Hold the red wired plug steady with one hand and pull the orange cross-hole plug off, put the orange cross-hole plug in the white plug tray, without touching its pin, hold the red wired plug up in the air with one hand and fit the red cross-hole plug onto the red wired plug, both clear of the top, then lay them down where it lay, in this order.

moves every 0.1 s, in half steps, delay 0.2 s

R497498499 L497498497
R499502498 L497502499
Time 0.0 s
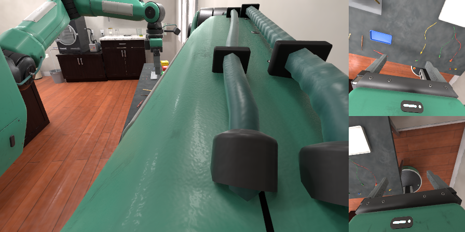C529 R517561305500600500514500401110e491518216 L482551445500600501514501401110e390487464

R499514496e501518502 L499512498e506512498
R499530496e501534502 L499526498e506528498
R499542498e501544502 L499540496e506540498
R499550498e501548502 L499550496e506544500
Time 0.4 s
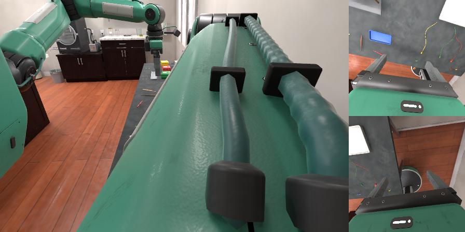C529 R516565305500600500514500401110e491522216 L482554445500600501514501401110e390490464

R497548499e501548502 L497548499e506542500
R497540497e501544502 L497540499e506540498
R497538497e501542502 L497536497e506540498
R497540497e501544502 L497538497e506540498
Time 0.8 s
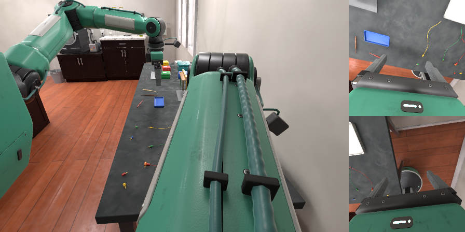C529 R517575305500600500514500401110e491531216 L482565445500600501514501401110e390500464

R499540498e501544502 L497538499e506540498
R499542498e501544502 L499540498e506542498
R497540499e501544502 L499540498e506542498
R497532499e501542502 L497532499e506538498
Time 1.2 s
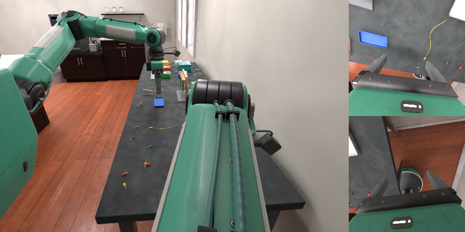C529 R517585305500600500514500401110e491541216 L482574445500600501514501401110e390510464

R499518498e501528502 L497518497e503526497
hold
hold
hold
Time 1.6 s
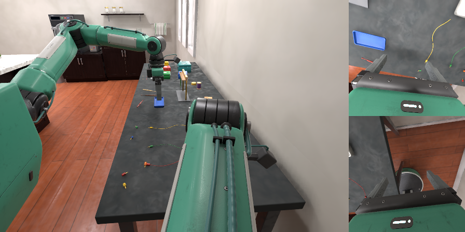C529 R517590305500600500514500401110e491547217 L482579445500600501514501401110e390516464

hold
hold
R497498499503502497460 L497500486500500500460
R497496499506506493460 L495502470500502500460
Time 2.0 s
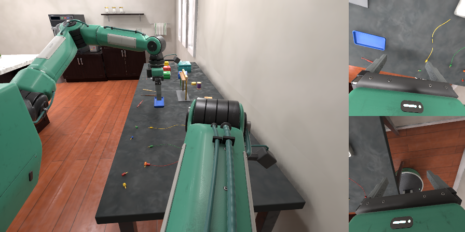C529 R517590305500600500514500401110e491546217 L482579445500600501514501401110e390516464

R497492499510512488460 L493506445500504500460
R498488501515516484460 L491510422500506500460
R499486503518518480465 L490510410500506500474
R499486503520520480500 L489512406500506500500
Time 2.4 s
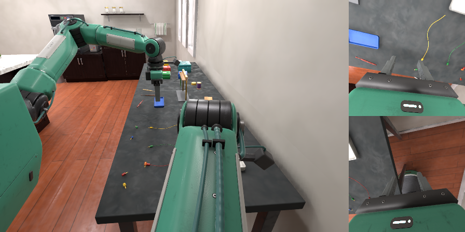C529 R517588306509599507506507400036e490547212 L481581433500600501512501401041e393513462

R499484504520520480500 L489514406500508500500
R501484502520520480500 L489512406499508498500
R499484503520520480500 L491512405497506499500
R499484503518520479500 L491512405498506501500
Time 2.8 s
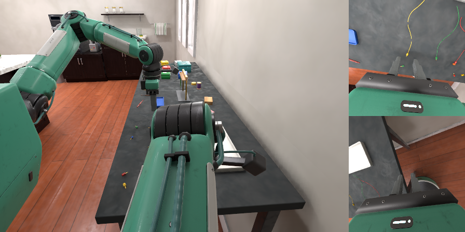C529 R517585307526594519493522403022e487547206 L479585413500600501506501400036e400506457

R499484503518520479500 L490514403498506501500
R501484502520520480500 L491514405500506500500e557478464
R498484501520520480500 L489514406500508500500e565502474
R498482501520520478500 L488514404498508501500e570520483
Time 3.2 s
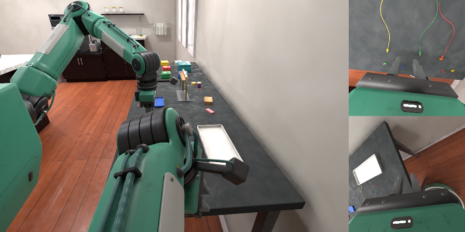C529 R517582308544585527483538409022e485548202 L477588392500600501502501400036e411499449

R499482503520520478500 L492514407497506499500e573526480
R499482503520520480500 L492514407497506499500e574520471
R498482501520520480500 L494516413500506500500e576524468
R498480501518520479500 L498520424500506500500e570522464
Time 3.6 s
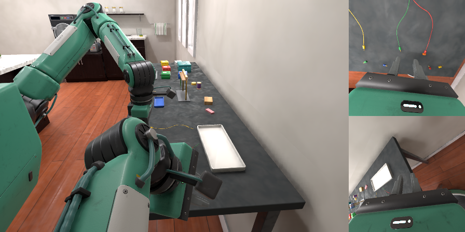C529 R517578308562572531477554419022e483550199 L475592371500600501496501400036e426503443

R498482501518520480500 L507530450
R498484501517518481500e505506509 L513536476497502499500
R498488501512514485500e505502509 L512530491
R496490501507508491500 L510520498
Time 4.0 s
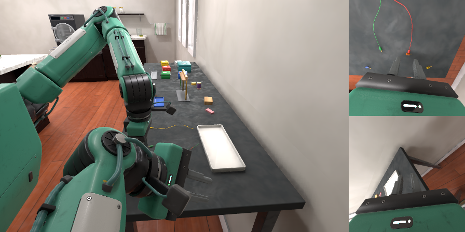C529 R517574308576558529475568432022e484552200 L477598359500600501493501400036e438506436

R497496499503504497500 L504510501
hold
hold
hold
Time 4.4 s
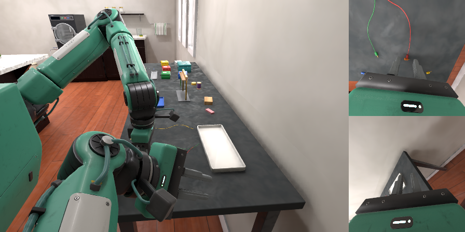C529 R517573308579554528475572435022e485552201 L478601359500600500493500400036e440507435

R498498501
L498498501
R496496499 L498496501
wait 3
L497500499500500500492
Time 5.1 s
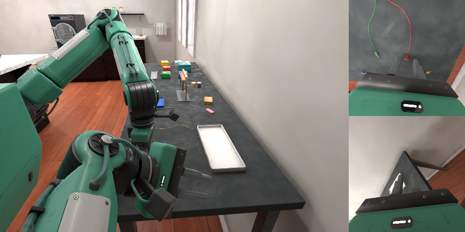C529 R517573308579554528475572435022e485552201 L478601359500600500493500400036e440507436

L497502497
L496506495e511514500
L496508495e512518504
L499508498e511514500
L502508499e509512501
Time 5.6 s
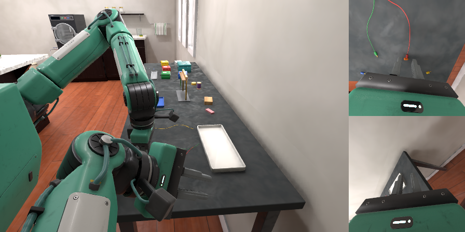C529 R517573308579554528475572435022e485552201 L478602359500600500493500400028e441509436

L502508499
R498498501 L503508501
L504510501
L504510501e511516500
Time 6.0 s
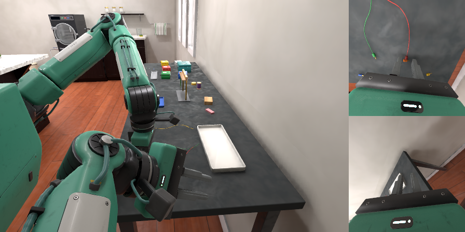C529 R517573308579554528474572435022e485552201 L478604358500600500493500400028e443511436

L503508501e510518503
L503508501e509514501
L504508501e508512499
L504508499e508512499
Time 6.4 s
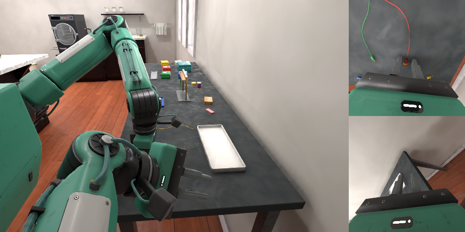C529 R517573308579554528474572435022e485552201 L480606359500600500493500400028e444513436

L502508499e508512499
L503508501e509512501
L504508501
L498498501
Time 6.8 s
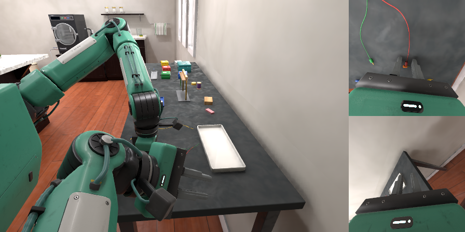C529 R517573308579554528475572435022e485552201 L481608359500600500493500400027e445515436

hold
hold
hold
hold
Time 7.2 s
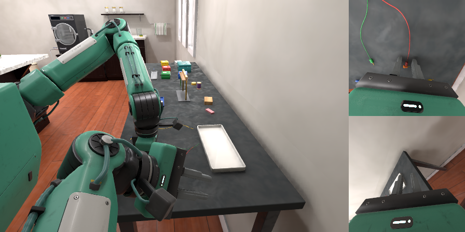C529 R517573308579554528474572435022e485552201 L481608359500600500493500400028e445515437

hold
L497498499500500500472
hold
hold
